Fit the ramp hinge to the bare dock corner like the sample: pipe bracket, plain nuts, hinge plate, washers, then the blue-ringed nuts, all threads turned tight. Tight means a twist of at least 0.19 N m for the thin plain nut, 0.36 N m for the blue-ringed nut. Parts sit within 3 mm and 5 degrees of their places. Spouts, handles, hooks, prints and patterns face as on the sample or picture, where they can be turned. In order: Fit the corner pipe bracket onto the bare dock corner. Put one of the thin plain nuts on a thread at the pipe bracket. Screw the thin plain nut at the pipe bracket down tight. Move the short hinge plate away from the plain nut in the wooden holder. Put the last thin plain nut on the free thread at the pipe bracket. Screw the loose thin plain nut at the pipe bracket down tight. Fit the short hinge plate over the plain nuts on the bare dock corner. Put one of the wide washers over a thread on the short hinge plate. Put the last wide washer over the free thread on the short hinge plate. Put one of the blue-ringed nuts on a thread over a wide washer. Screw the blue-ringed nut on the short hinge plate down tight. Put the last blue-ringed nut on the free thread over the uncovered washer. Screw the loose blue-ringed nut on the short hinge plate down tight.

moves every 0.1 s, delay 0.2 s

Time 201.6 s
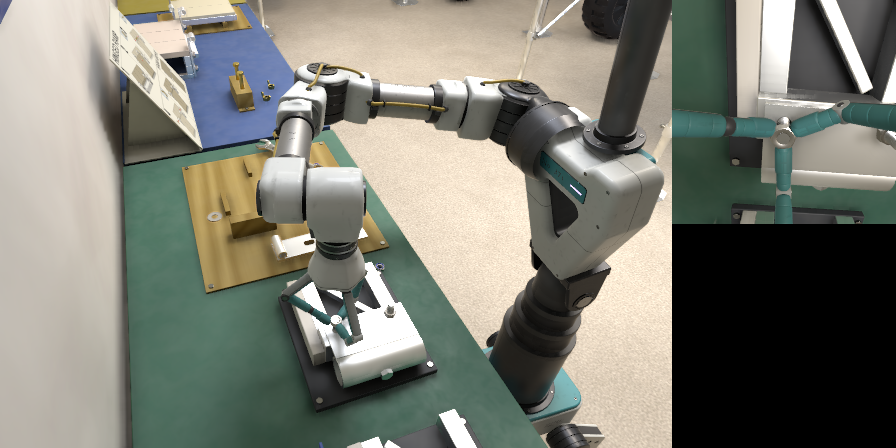C541 R501668372500600500595500469014t500487667i511507667m488506668e495601460

R502499500500550500500
R502499500500526500500
hold
hold
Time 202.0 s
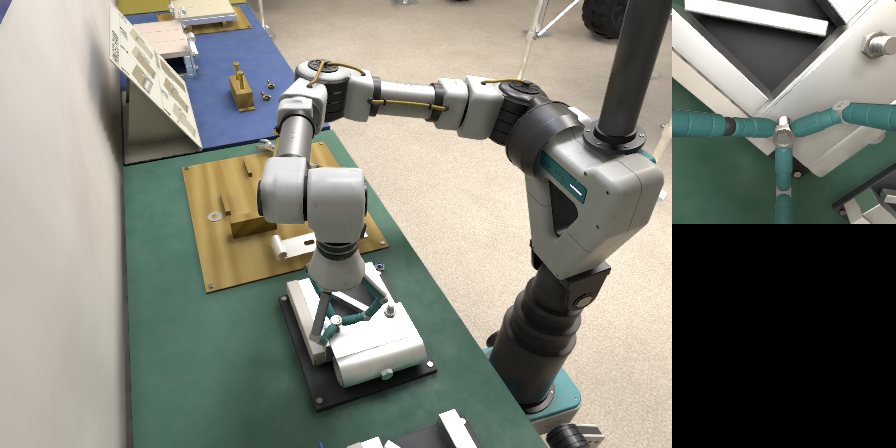C541 R501668372500600500549500413014t500487667i511507667m488506668e495600460

hold
R502498500500497500500t500506498i494496496m508496496
R502498500500491500500t500502499i498499499m503498499
R502498499500476500500t500499500i501500500m500500501
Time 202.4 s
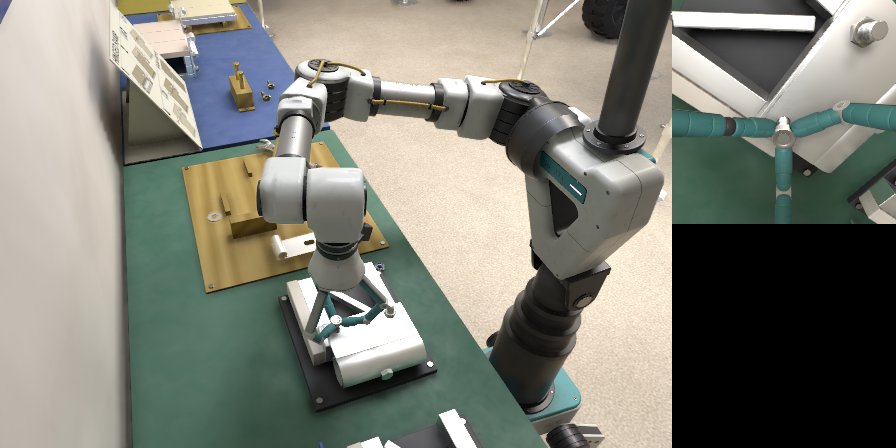C541 R501668372500600500546500411014t500487667i511507667m488506668e495600460

R501499499500459500500i501500500m499501500e500500501
R501499499500443500500t500498499i502500499m499501499
R501499500500433500500t500498499i502501500m499501499
R501499500500428500500t500496500i503502500m497502500
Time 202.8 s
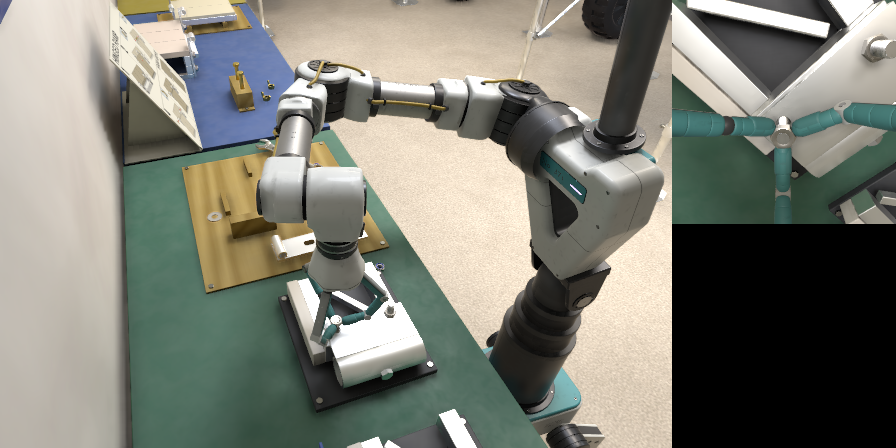C541 R501668372500600500572500430017t500485667i512508667m486507669e495600460

R501499499500426500500m498502500
R501499499500425500500
R501499499500425501500i501500500
R501499499500425501500i501500500
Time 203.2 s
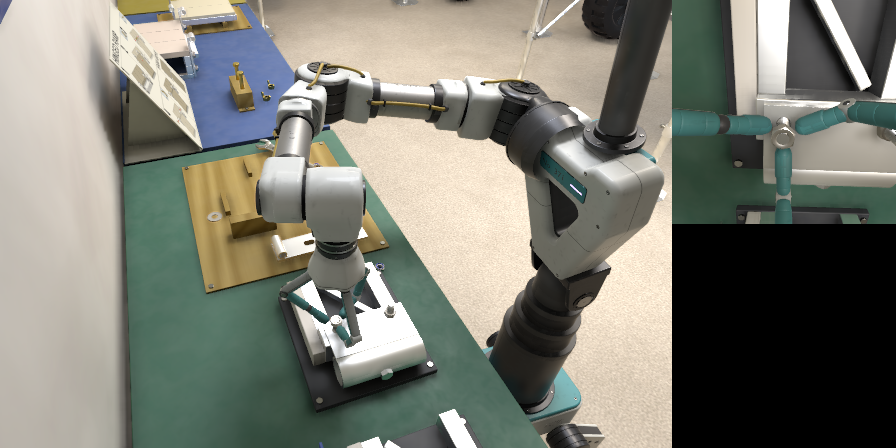C541 R501668372501600500600499509025t500481667i515509667m484509668e495602460

R502499500500426500500
R502499499500426500500
R501499499500426500500
R501499499500425500500
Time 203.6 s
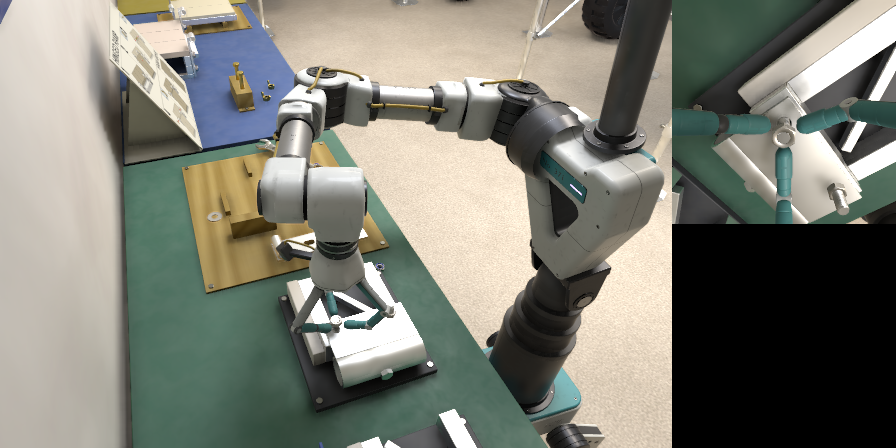C541 R501668372500600500555500583025t500481667i516510667m484509668e494604460

R501499500500425500500
R501499500500425500500m500500499
R501499500500426500500
R501499499500426500500e500501501
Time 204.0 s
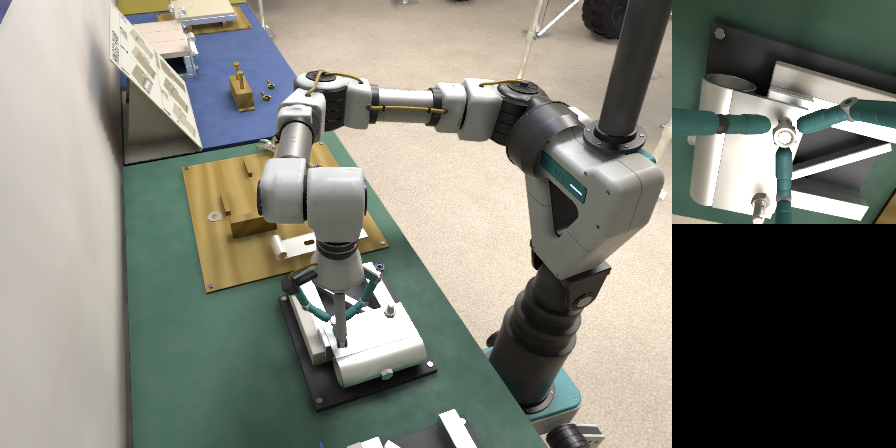C541 R501668372500600500469500595025t500481667i516510667m484509668e494606459

R501499499500426500500
R501499499500425500500
R502499500500425500500
R502499500500426500500
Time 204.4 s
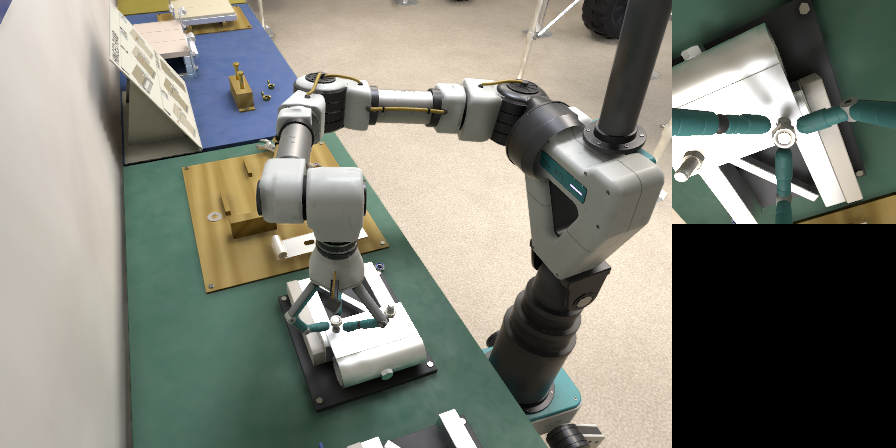C541 R501668372500600500407500536025t500481667i516510667m484509667e494606459

R501499499500426500500
R501499499500426500500
R501499499500429500500
R501499499500450501500
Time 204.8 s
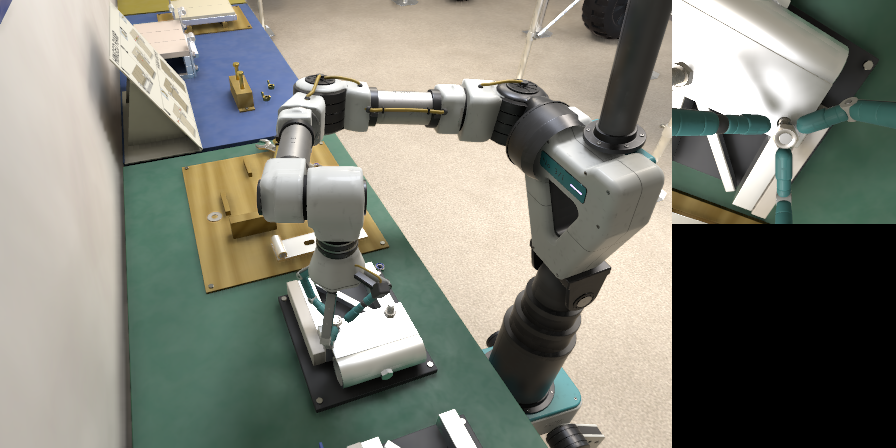C541 R501668372500600500414500449025t500481667i516510667m484509667e494608459

R501499500500474501500
hold
hold
hold
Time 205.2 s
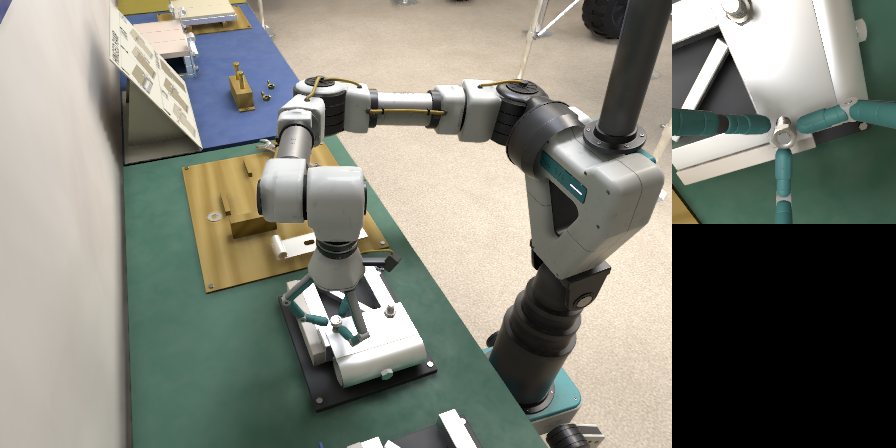C541 R501668372500600500453499412025t500481667i516510667m484509667e494608459

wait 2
R502499499501503500500t500505500i496497500m504498500
R502499499501509500500
R501499499500524500500t500505500i496498500m504498500
R501499499500541500500t500505500i495498500m499500500
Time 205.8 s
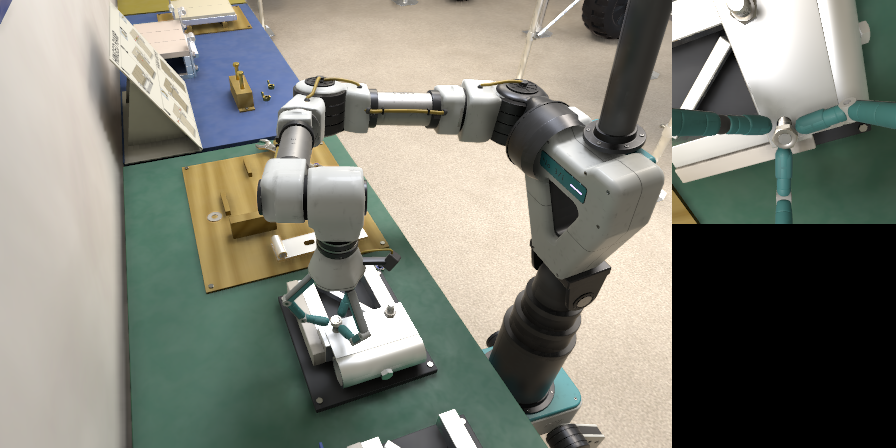C541 R501668372500600500450500413018t500485667i513507668m486508667e494608459

R501499499500557500500t500501499i498499499m502499499
R501499499500567500500t500503497i494497496m506496497e500496502
R501499500500572500500t500506495i492495494m509494495
R501499500500574501500t500507496i491495495m510494495
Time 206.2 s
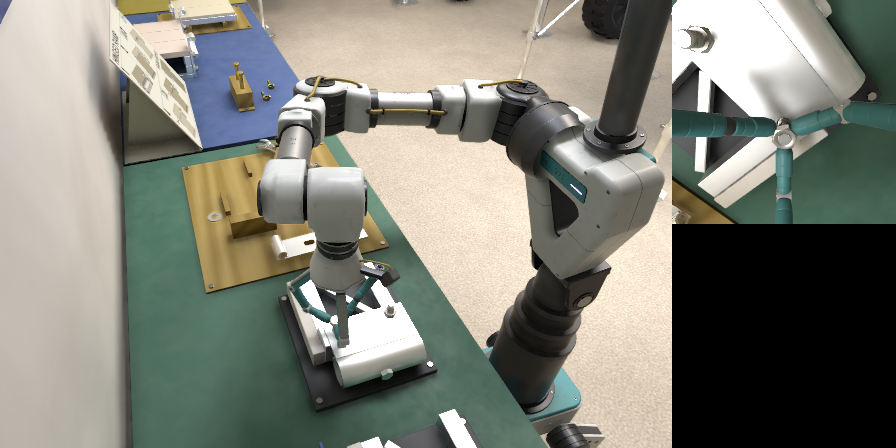C541 R501668371500600500410500456016t500486667i512507667m487508667e494608459

R502499500500574501500m508495495
R502498499500574500500
R502498500499574500500
R501498500499575500500i490496495
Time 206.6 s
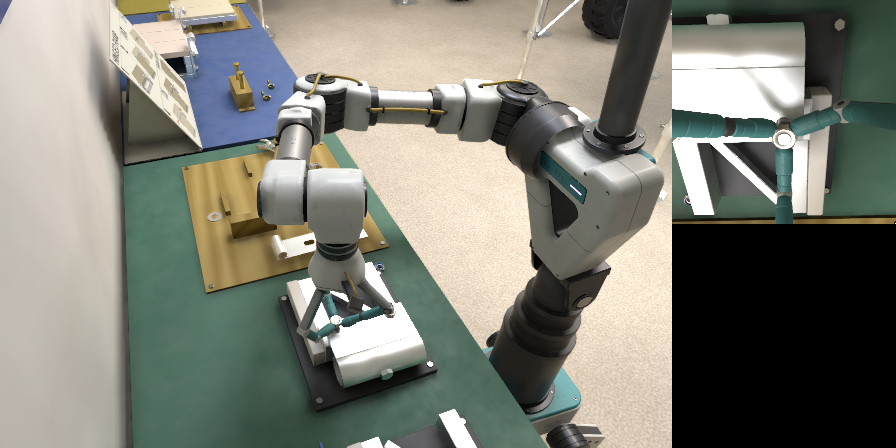C541 R501668372500600501409500542014t500487666i512506667m488507667e494606459

R502498500500575501500
R502498500500575500500
R502499500500574500500e500496502
R502498500500574500500
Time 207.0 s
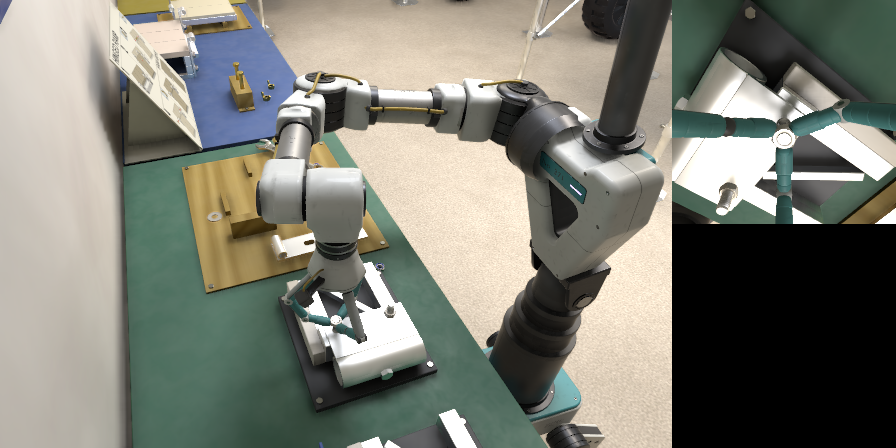C541 R501668372500600500476500597014t500487666i512506667m488507667e494606459

R502498500500574501500
R502498499500575501500
R502498499500575501500
R502498499500575500500
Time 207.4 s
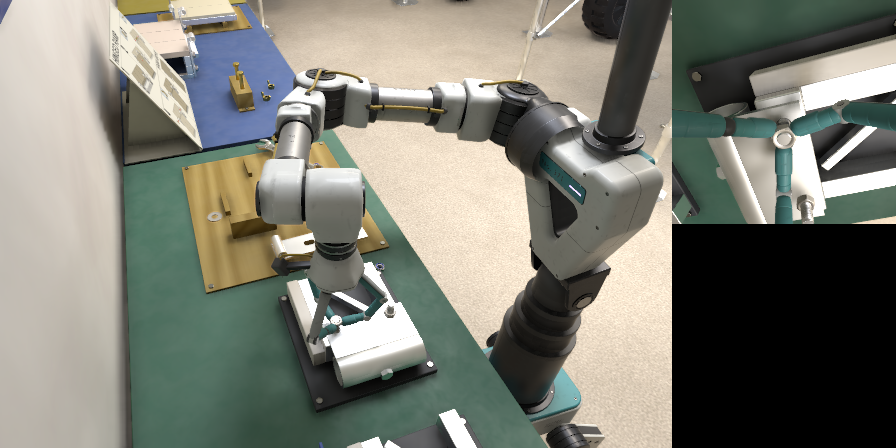C541 R501668372500600500561500579014t500486666i512506667m488507667e494604460

R502499499500574500500
R502499499500574500500e501494501
R502498499500574500500
R502498499500575500500
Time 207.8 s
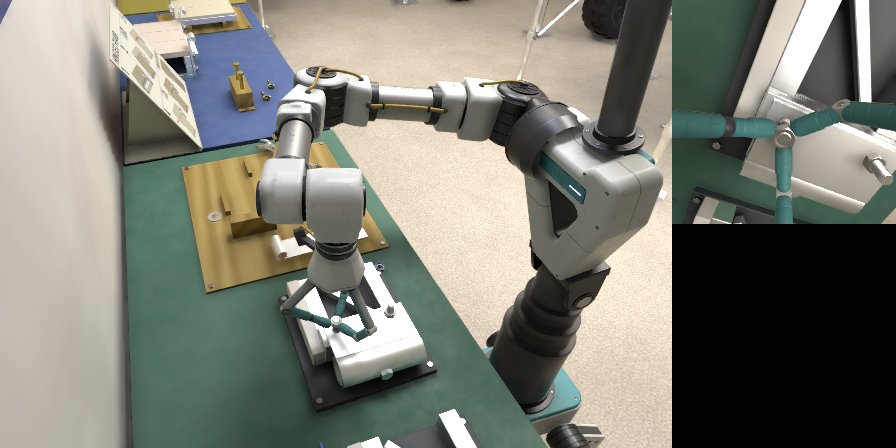C541 R501668372500600500600500502014t500486666i512506667m488507667e494603460

R502499499500575501500
R502499499500571501500
R502498499500550500500
hold
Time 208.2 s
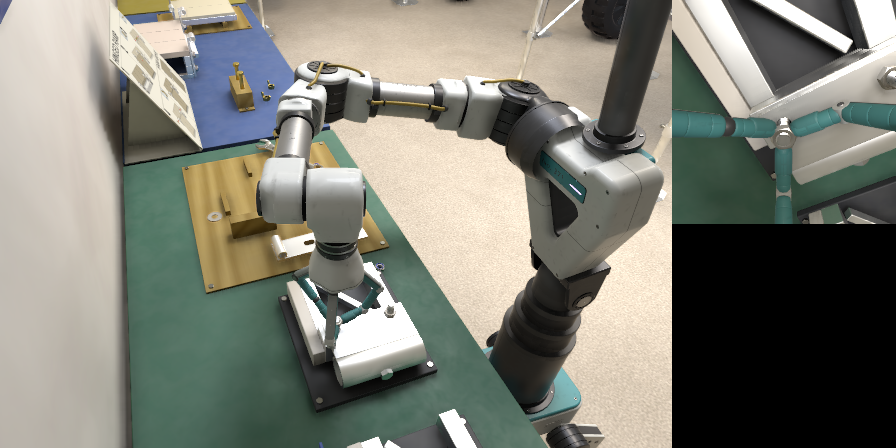C541 R501668372500600500564500424014t500486666i511506667m488507667e495601460

R501498499500508500500
Rt500505498i494496496m507497497
Rt500504498i495497496m506498497
Rt500503498i496498497m504498498
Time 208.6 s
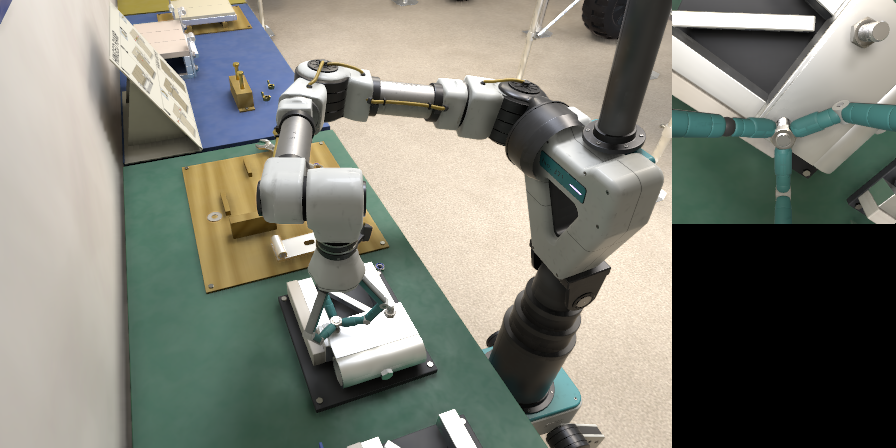C541 R501668372500600500546500411014t500486667i511506667m487507667e495600460

R501499499500497500500t500501499i498499499m502499499
R501498499500491500500t500500499i499500500m499500500
R501498500501476500500t500499500i501501500
R501499500501459500500t500499500i501501500m499501500
R502499499501443500500t500498500i502501500m498502500
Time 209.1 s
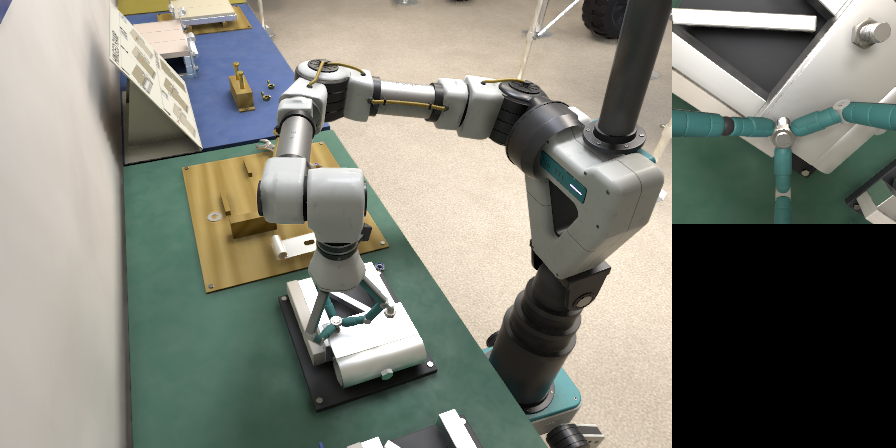C541 R501668372500600500551500414017t500485667i512507667m486507667e495600460

R502500499500433500500t500497500i502501500m498502500
R501499499500428500500
R501499500500426500500t500498500
R501499500500426500500t500500499i502501500e499504501
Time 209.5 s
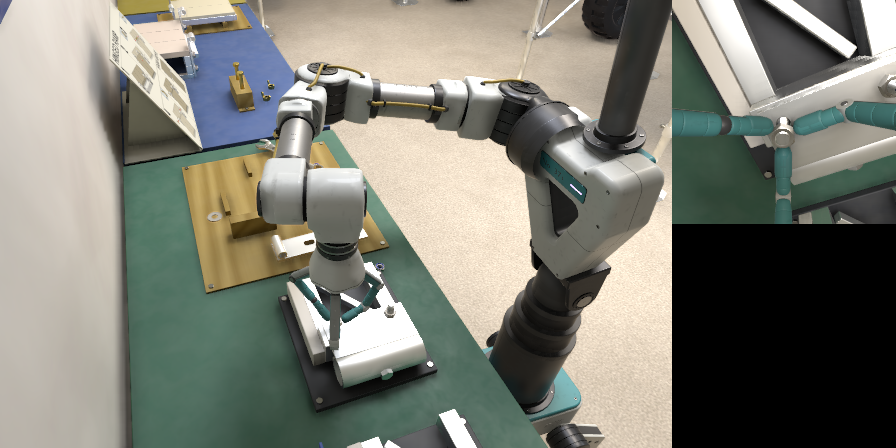C541 R501668372500600500594500465022t500482667i514508667m484509667e495603460

R501499500500425500500t500500501
R501499500500425500500t500500501
R501499499500425500500
R502499499500426500500
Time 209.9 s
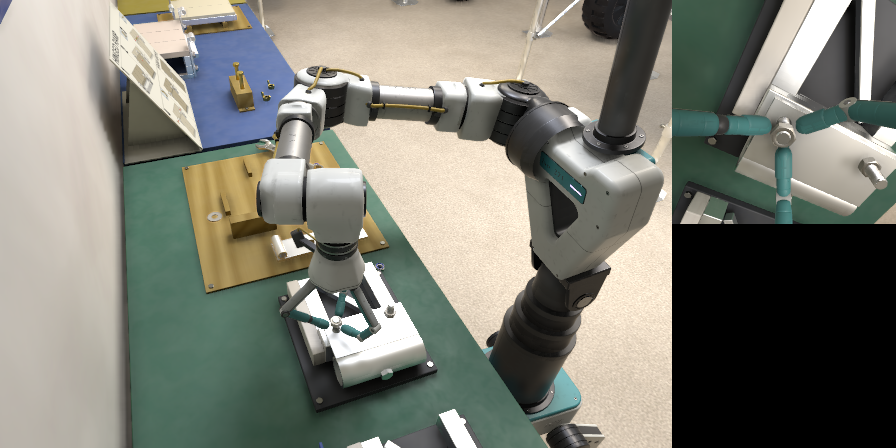C541 R501668372500600500586500551025t500481667i516509668m484509667e494604460

R502499499500426500500
R501499500500426500500m499501500
R501499500500426500500e500502502
R501499500500425500500
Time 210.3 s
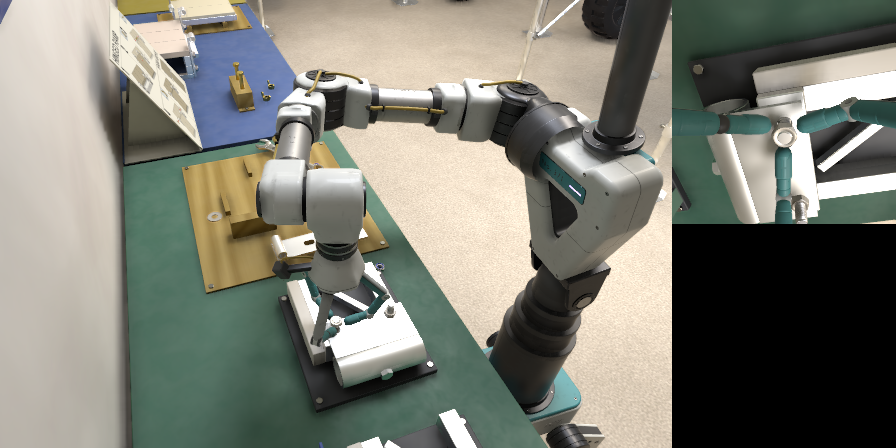C541 R501668372500600500514500599025t500481667i516509668m484509667e494606459

R501499499500425500500
R501499499500425500500
R501499499500426500500
R501499499500426500500
